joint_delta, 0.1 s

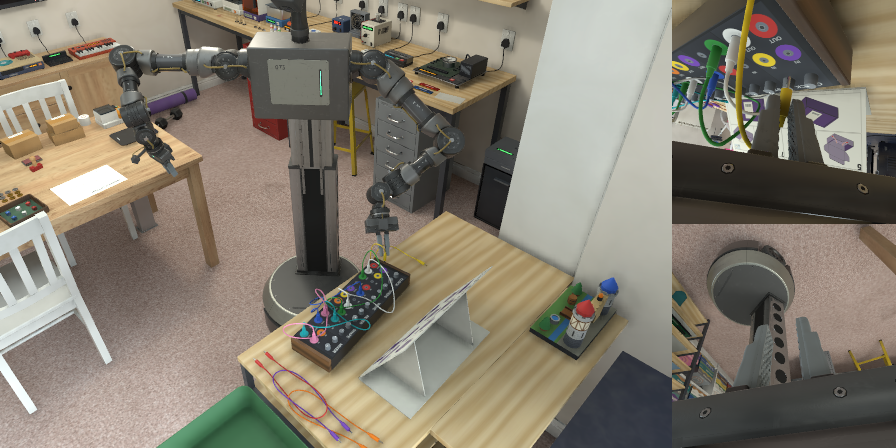R joints 15 94 -43 120 -71 6 -26, 218 -510 1036, -24 20 -95, -62 -79 -1, 24. L joints 35 51 -85 109 13 -65 84, 512 325 923, 69 15 -71, -21 98 0, 10. Torso joints 924. Base. Camera 1872 293 2115, -78 -8 -62, -9 100 -2

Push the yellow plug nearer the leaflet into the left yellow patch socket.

R500500501500499501500500 L500467530464455502524490 B500500500
